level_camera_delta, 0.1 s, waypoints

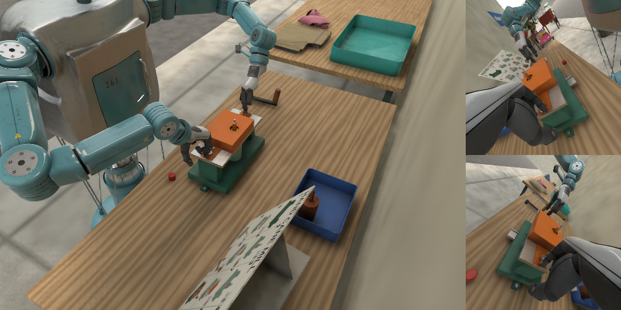R -93 654 673, 1 100 -1, 72 0 70, 25, tips 15 19 124, 14 74 125, 6 43 74. L 59 656 948, -2 100 0, 27 0 96, 23, tips 15 -19 124, 17 -71 125, 6 -43 74. Base. Camera 797, 1 69 72, 100 -1 0

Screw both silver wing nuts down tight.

R493502512501497501496t500500500i504492499m500500500 L512499496500498499501t500501500i495499499m500500500 B501500500
